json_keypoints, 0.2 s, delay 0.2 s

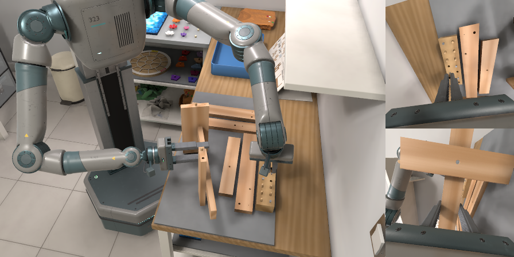R 575 106 931, 45 89 0, 0 0 -100, 50. L 756 258 916, -13 32 -94, -72 -68 -13, 6. Base. Camera 1206 -343 1818, -60 38 -71, 54 84 -1
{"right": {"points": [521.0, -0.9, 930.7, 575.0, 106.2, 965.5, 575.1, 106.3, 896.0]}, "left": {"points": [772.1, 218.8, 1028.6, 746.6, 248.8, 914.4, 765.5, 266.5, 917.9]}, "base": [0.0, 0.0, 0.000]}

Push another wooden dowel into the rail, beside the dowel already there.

{"right": {"points": [520.8, -1.8, 931.4, 574.9, 105.3, 961.4, 574.9, 105.4, 901.9]}, "left": {"points": [750.2, 146.5, 1085.4, 721.0, 197.9, 980.5, 734.9, 211.7, 985.4]}, "base": [0.0, 0.1, 0.000]}
